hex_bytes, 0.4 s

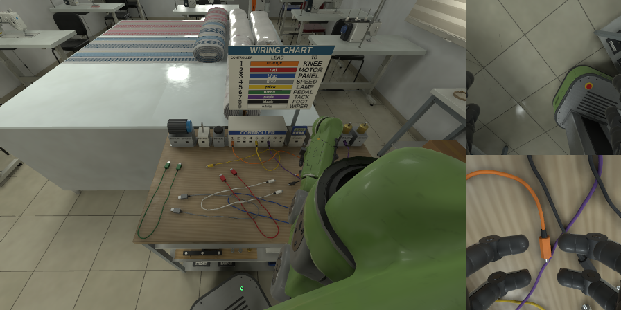R 323 667 472, -1 100 0, -26 0 -97, 24, tips 18 -20 130, 18 20 130, -18 20 131, -18 -20 130. L -566 685 -96, 0 100 0, 61 0 79, 126, tips 18 74 147, 18 -74 147, -18 -74 147, -18 74 147. Base. Head -30 50. Camera 712, 0 76 65, 100 0 0

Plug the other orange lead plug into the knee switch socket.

8A58058577FC802766CFD800800800800800800800800800800800800800800800800800800000800800800800800800800800800800800800800800800800800
